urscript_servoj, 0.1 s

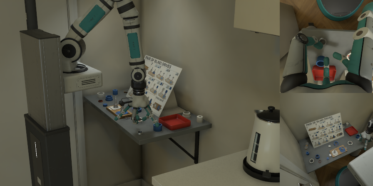R joints 38 34 139 2 8 -72, 314 -195 59, 0 1 -100, 84 54 0, 39, tips 0 -28 132, 111 -35 131, 16 22 132, -16 22 132, -113 -37 129. Torso joints 787. Base. Camera -678 -1673 792, 53 79 -31, 83 -56 -1
servoj([0.6575, 0.5893, 2.4194, 0.0297, 0.1378, -1.2555])
rq_move(191)
set_thumb([0.000, -0.028, 0.132])
set_index([0.111, -0.035, 0.131])
set_middle([0.016, 0.022, 0.132])
set_ring([-0.016, 0.022, 0.132])
set_little([-0.113, -0.037, 0.129])
set_torso([0.787])
set_base([0.000, 0.000, 0.0000])

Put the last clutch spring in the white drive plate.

servoj([0.6930, 0.6299, 2.3913, -0.0311, 0.1214, -1.2479])
rq_move(192)
set_thumb([0.000, -0.027, 0.132])
set_index([0.114, -0.036, 0.128])
set_ring([-0.016, 0.023, 0.132])
